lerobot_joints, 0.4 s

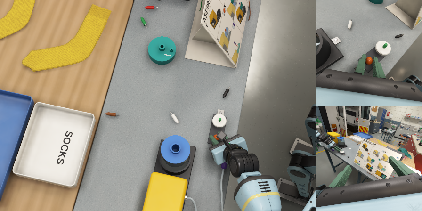R joints 31 51 65 143 -66 88 -20, 308 -340 374, 72 63 -29, 69 -61 39, 110. L joints 71 84 -74 130 -130 26 23, 436 286 29, 55 -46 -70, -63 -78 1, 20. Torso joints 397. Base. Camera 381 831 1638, 16 -33 -93, -90 -43 -1
{"right_j1.pos": 31.0, "right_j2.pos": 50.6, "right_j3.pos": 65.4, "right_j4.pos": 143.1, "right_j5.pos": -65.7, "right_j6.pos": 87.9, "right_j7.pos": -19.6, "right_grip.pos": 100, "left_j1.pos": 71.4, "left_j2.pos": 84.0, "left_j3.pos": -74.1, "left_j4.pos": 130.1, "left_j5.pos": -130.1, "left_j6.pos": 26.0, "left_j7.pos": 22.6, "left_grip.pos": 18, "t1.pos": 396.8, "forward.pos": 0.0, "left.pos": 0.0, "turn_left.pos": 0.0}

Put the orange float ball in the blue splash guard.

{"right_j1.pos": 31.0, "right_j2.pos": 50.6, "right_j3.pos": 65.4, "right_j4.pos": 143.1, "right_j5.pos": -65.7, "right_j6.pos": 88.0, "right_j7.pos": -19.6, "right_grip.pos": 100, "left_j1.pos": 72.1, "left_j2.pos": 84.8, "left_j3.pos": -73.4, "left_j4.pos": 130.9, "left_j5.pos": -128.6, "left_j6.pos": 26.8, "left_j7.pos": 22.2, "left_grip.pos": 15, "t1.pos": 396.8, "forward.pos": -0.2, "left.pos": -0.2, "turn_left.pos": 0.0}
